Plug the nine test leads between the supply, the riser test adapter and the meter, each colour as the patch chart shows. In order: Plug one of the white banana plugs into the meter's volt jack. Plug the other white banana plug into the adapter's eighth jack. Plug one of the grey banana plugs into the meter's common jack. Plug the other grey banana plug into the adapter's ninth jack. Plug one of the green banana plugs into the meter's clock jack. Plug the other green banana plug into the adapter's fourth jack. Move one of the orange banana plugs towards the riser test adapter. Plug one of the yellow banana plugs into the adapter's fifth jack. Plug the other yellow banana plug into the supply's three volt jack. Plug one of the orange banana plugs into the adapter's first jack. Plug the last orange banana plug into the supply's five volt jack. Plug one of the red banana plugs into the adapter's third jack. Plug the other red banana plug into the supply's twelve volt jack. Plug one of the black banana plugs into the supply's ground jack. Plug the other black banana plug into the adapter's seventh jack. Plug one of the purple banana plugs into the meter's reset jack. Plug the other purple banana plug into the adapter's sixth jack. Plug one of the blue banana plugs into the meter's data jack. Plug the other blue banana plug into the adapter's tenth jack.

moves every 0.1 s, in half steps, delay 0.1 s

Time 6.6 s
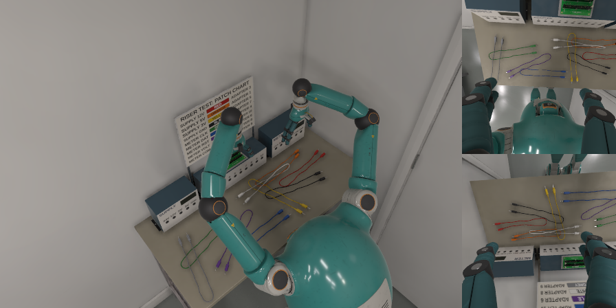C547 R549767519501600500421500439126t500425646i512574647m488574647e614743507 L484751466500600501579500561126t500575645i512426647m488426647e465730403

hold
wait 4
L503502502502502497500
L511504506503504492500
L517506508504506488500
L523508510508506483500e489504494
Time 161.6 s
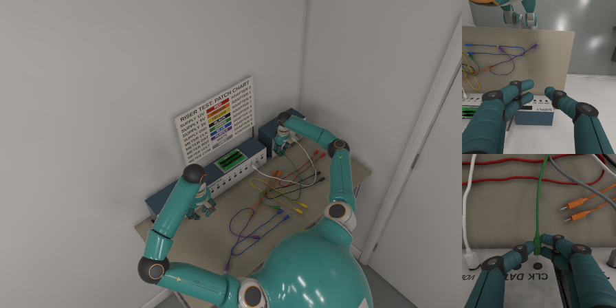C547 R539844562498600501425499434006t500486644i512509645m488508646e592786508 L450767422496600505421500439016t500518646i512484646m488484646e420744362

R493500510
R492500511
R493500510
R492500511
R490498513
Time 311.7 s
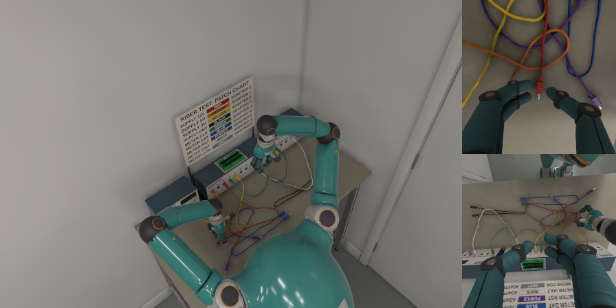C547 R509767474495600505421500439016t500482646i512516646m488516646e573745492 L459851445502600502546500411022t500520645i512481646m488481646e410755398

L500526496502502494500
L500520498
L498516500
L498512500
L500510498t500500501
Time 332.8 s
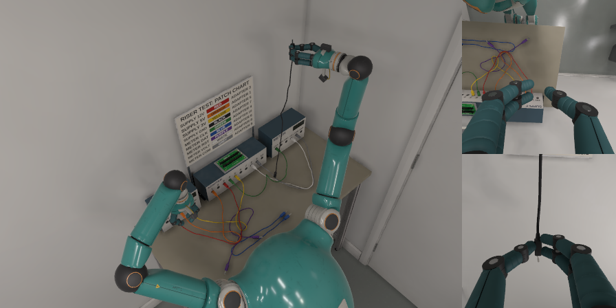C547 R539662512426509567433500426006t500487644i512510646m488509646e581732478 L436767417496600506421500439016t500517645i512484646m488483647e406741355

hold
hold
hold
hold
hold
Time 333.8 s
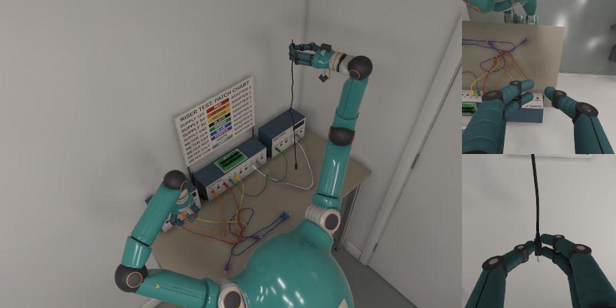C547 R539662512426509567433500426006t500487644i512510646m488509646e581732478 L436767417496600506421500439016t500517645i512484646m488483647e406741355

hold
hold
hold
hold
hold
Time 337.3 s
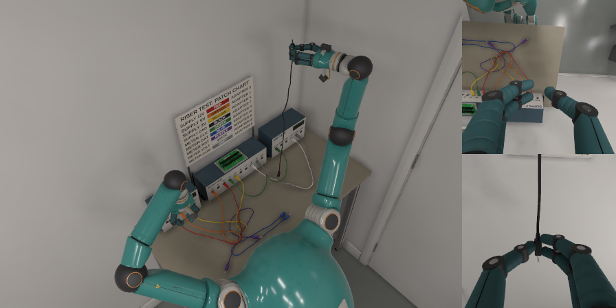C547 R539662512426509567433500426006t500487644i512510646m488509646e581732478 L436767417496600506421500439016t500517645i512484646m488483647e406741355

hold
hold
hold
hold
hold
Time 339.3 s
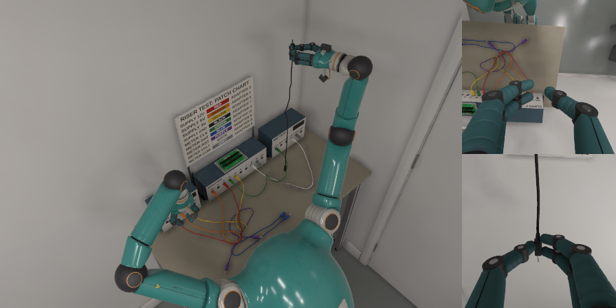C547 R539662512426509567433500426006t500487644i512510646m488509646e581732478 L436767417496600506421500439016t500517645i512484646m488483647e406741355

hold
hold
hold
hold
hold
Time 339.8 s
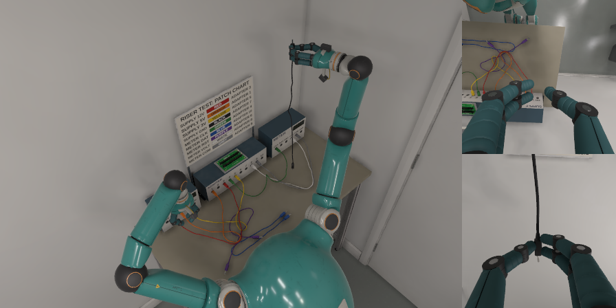C547 R539662512426509567433500426006t500487644i512510646m488509646e581732478 L436767417496600506421500439016t500517645i512484646m488483647e406741355

hold
hold
hold
hold
hold
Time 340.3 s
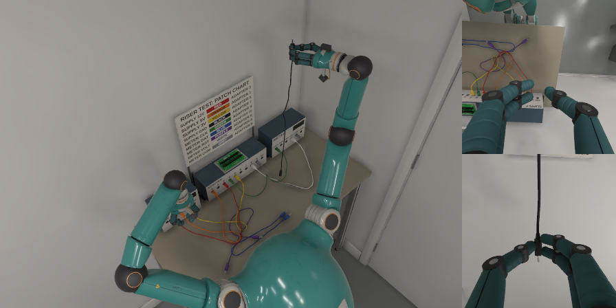C547 R539662512426509567433500426006t500487644i512510646m488509646e581732478 L436767417496600506421500439016t500517645i512484646m488483647e406741355

hold
hold
hold
hold
hold
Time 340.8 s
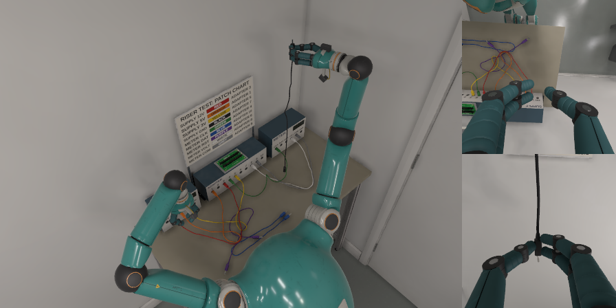C547 R539662512426509567433500426006t500487644i512510646m488509646e581732478 L436767417496600506421500439016t500517645i512484646m488483647e406741355

hold
hold
hold
hold
hold
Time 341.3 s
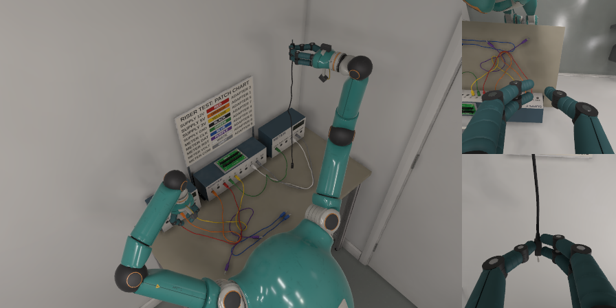C547 R539662512426509567433500426006t500487644i512510646m488509646e581732478 L436767417496600506421500439016t500517645i512484646m488483647e406741355

hold
hold
hold
hold
hold
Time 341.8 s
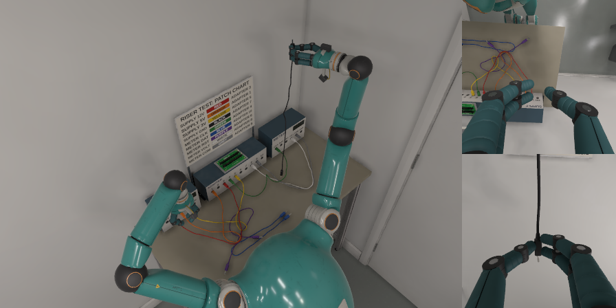C547 R539662512426509567433500426006t500487644i512510646m488509646e581732478 L436767417496600506421500439016t500517645i512484646m488483647e406741355

hold
hold
hold
hold
hold
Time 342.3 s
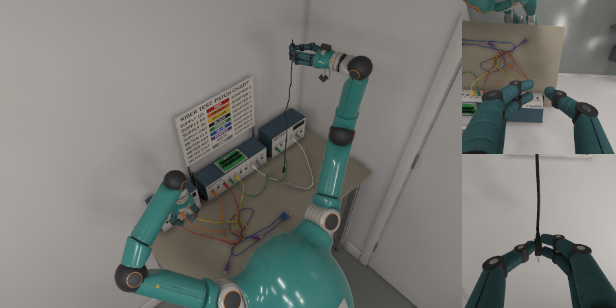C547 R539662512426509567433500426006t500487644i512510646m488509646e581732478 L436767417496600506421500439016t500517645i512484646m488483647e406741355

hold
hold
hold
hold
hold
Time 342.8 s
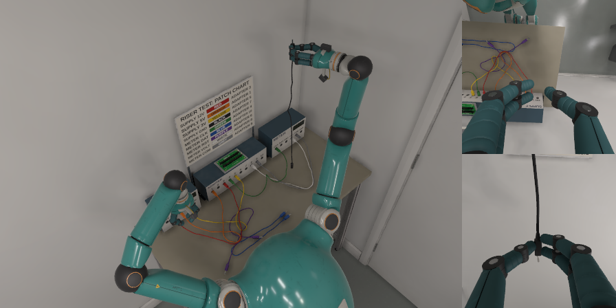C547 R539662512426509567433500426006t500487644i512510646m488509646e581732478 L436767417496600506421500439016t500517645i512484646m488483647e406741355

hold
hold
hold
hold
hold
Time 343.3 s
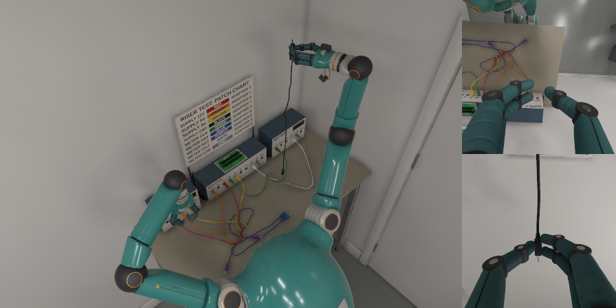C547 R539662512426509567433500426006t500487644i512510646m488509646e581732478 L436767417496600506421500439016t500517645i512484646m488483647e406741355

hold
hold
R500500498
R494502494
R487504487
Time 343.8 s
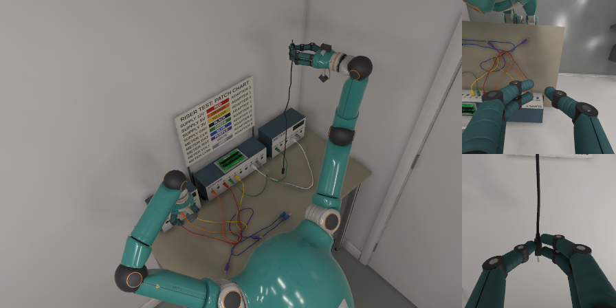C547 R538663511426509567433500426006t500487644i512510646m488509646e581732478 L436767417496600506421500439016t500517645i512484646m488483647e406741355

R483508483498500498500
R481512483498500496500
R481514483498500496500
R483520485496500496500
R485524485496500496500
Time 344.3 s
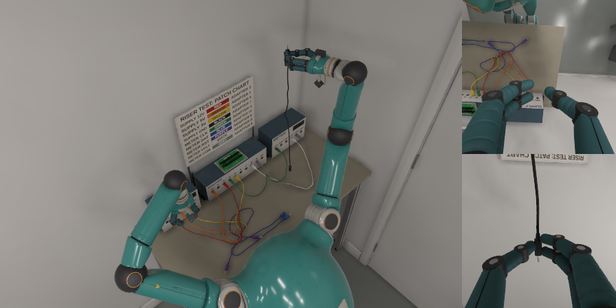C547 R533666507427512567433500426006t500487644i512510646m488509646e580733480 L436767417496600506421500439016t500517645i512484646m488483647e406741355

R485526485494500496500
R483530483494500494500
R483536483494498494500
R483540485492500492500
R483544485492500492500
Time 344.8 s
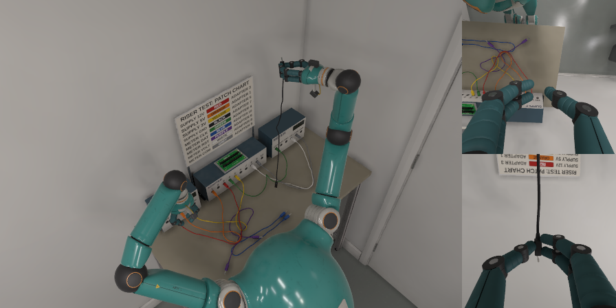C547 R529676502428520566432500426006t500487644i512510646m488509646e580736482 L436767417496600506421500439016t500517645i512484646m488483647e406741355

R481548483492498490500
R485554485490498490500e510516510
R490570492488500489500e521526515
R492588496487500487500e527538521
R484604493485500483500e523538521
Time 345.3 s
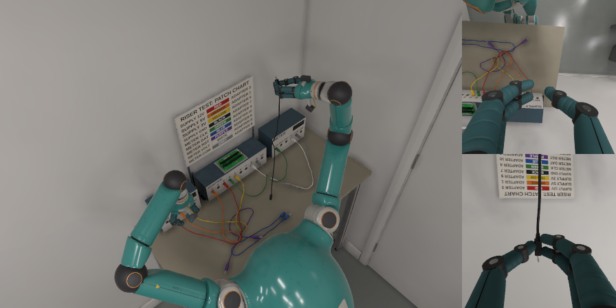C547 R525694499430532564433500426006t500487644i512510646m488509646e584743487 L436767417496600506421500439016t500517645i512484646m488483647e406741355

R467614486481502479500e521530515
R445608473479504477500e502510508
R428596463477506477500e470492507
R414588458477506475500e450478502
R410584456477508477500e440474499
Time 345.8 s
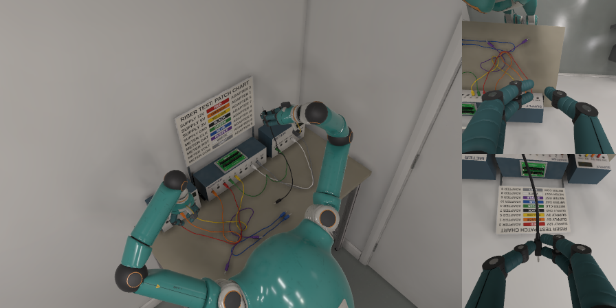C547 R510723491443558558429500430006t500487644i512510646m488509646e581745489 L436767417496600506421500439016t500517645i512484646m488483647e406741355

R410582456475508479500e428476501
R410582456475506479500e428474495
R410584456475506479500e424478492
R410584456477508479500e414488494
R412586460477508479500e408500498
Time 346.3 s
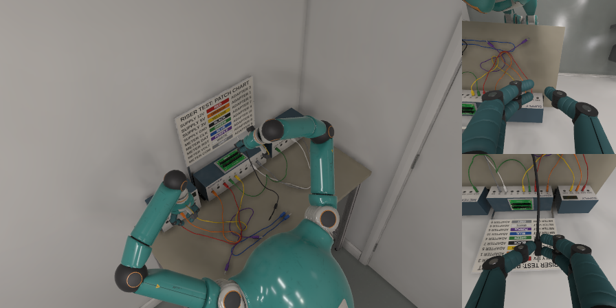C547 R485747479461579547423500436006t500487644i512510646m488509646e560739488 L436767417496600506421500439016t500517645i512484646m488483647e406741355

R416592464475506481500e420502494
R423598472477504485500e438506497
R433606481479502485500e440522505
R441612487481500485500e441538515
R444620495483500487500e445548519
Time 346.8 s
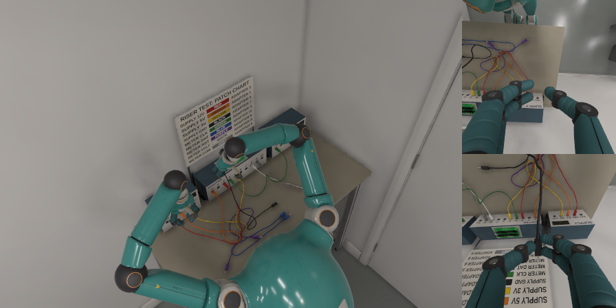C547 R466775471477593530421501439006t500487644i512510646m488509646e541743489 L436767417496600506421500439016t500517645i512484646m488483647e406741355

R446618497482500489500e447552518
R448620496483500487500e445558515
R448618496483500487500e445560511
R446618497483500487500e442566507
R448620500483500487500e442570503
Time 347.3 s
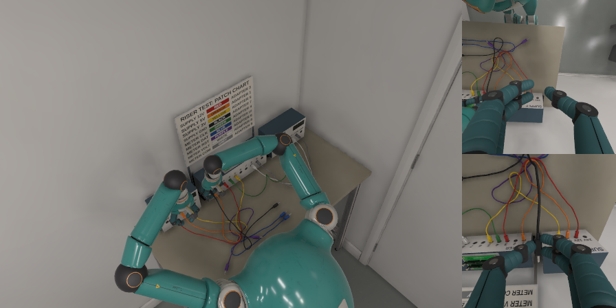C547 R451808470490598514421501439006t500487644i512510646m488509646e525759492 L436767417496600506421500439016t500517645i512484646m488483647e406741355

R448618504484498489500e444578499
R449614514486498491500
R453602526490500494500
R460582532494500496500
R468560535496500500500
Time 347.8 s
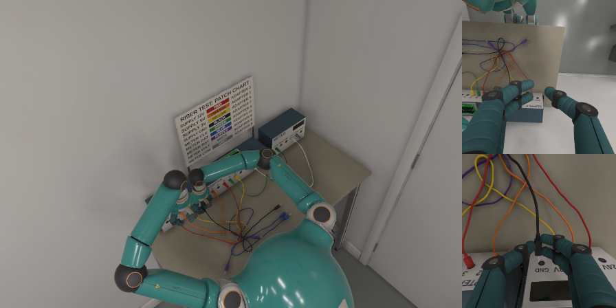C547 R439837474499600503421501439006t500487644i512510646m488509646e512779491 L436767417496600506421500439016t500517645i512484646m488483647e406740355

R479540529
R485524519
R494512510
hold
R500498500
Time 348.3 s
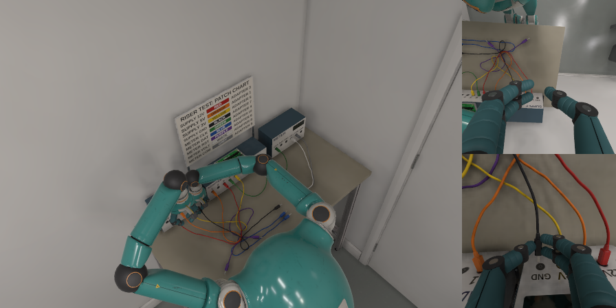C547 R435844479498600502421500439006t500487644i512510646m488509646e510783490 L436767417496600506421500439016t500517645i512484646m488483647e406740355

hold
hold
R500500500
R498502502500498500500
R494502504500494500500
R492502506498494498500
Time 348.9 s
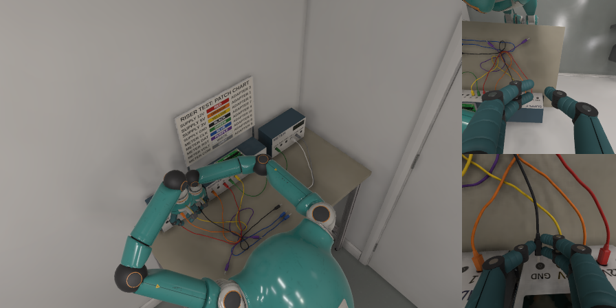C547 R435844479498600502422499437006t500487644i512510646m488509646e509784490 L436767417496600506421500439016t500517645i512484646m488483647e406740355

R492502508
R494502508
R494500510
R491500512
R491500512
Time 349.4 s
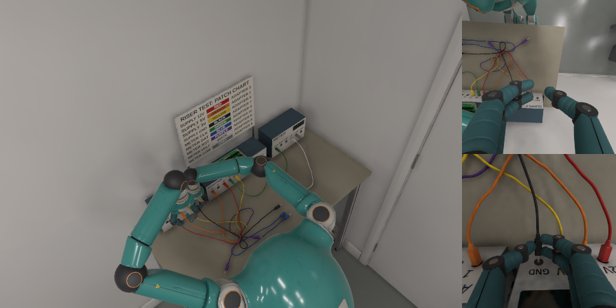C547 R433844481499600501423500436006t500487644i512510646m488509646e508784488 L436767417496600506421500439016t500517645i512484646m488483647e406740355

R491500512
R489500514502500502500
R487500517
R487500517502498500500
R487498521500500500500
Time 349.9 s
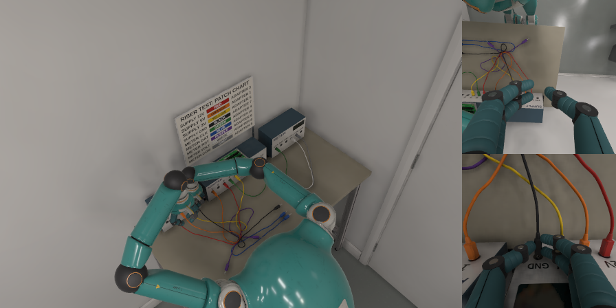C547 R431844484499600501423500436006t500487645i512510646m488509646e506785487 L436767417496600506421500439016t500517645i512484646m488483647e406740355

R483498523500504500500
R485500517500504502500
R487500519504500506500t500526485i500481490m500481490
hold
hold
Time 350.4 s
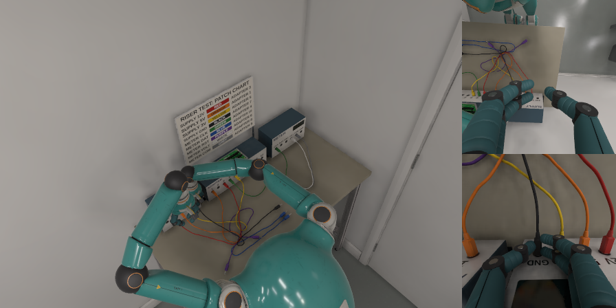C547 R430844484499600501424499435006t500487645i512510646m488509646e505786486 L437767417496600506421500439016t500517645i512484646m488483647e406740355

R491500516
R496500508
R498500504502502500500e504490502
R500500502
R500498502
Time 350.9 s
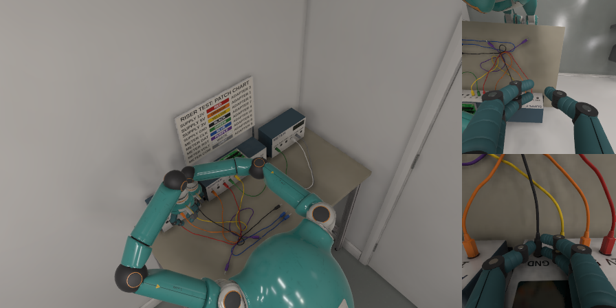C547 R430844484499600501423500436006t500487644i512510646m488510646e505784487 L436767417496600506421500439016t500517645i512484646m488483647e406741355

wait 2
Rt500519490i500485493m500484493
Rt500507497i500495498m500494498
Rt500499500i500501500m500501500
Rt500498500i500502500m500502500
Rt500498500i500502500m500502500
hold
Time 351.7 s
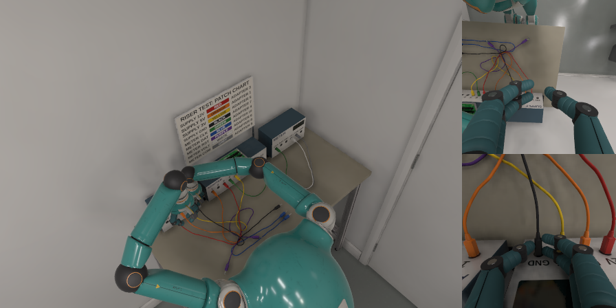C547 R430844485498600502423500436011t500484645i512513646m488512647e506784487 L436767417496600506421500439016t500517645i512484646m488483647e406741355

R500500500
Rt500501500
R500496498m500501499
R504472492
R515448485500502500500
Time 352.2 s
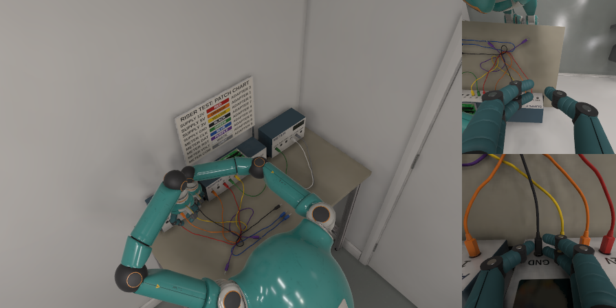C547 R431842484499600502423500436011t500485645i512513646m488513646e506783487 L436767417496600506421500439016t500517645i512484646m488483647e406741355

R541442476500510500500i500502500m500503500
R567454473498522500500t500499500
R589472486498538500500t500498501m500502501e574470546
R602490503500550500500i500502501m500501501e590474548
R608498509498556500500e596484547
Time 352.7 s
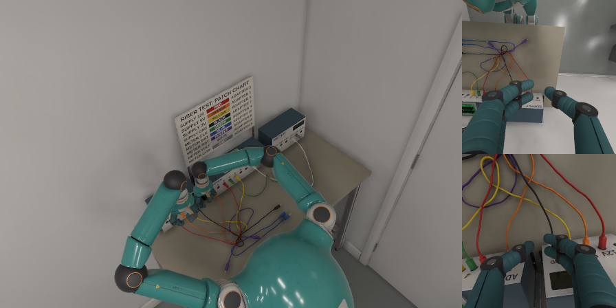C547 R450831480498600503409499458015t500484645i512515646m488516646e523774497 L436767417496600506421500439016t500517645i512484646m488483647e406740355

R610502511498556498500t500499500i500501500e594488538
R608502513498556498500e597488531
R608500513498556498500e597486523
R608500513498556498500
R608504513498556498500
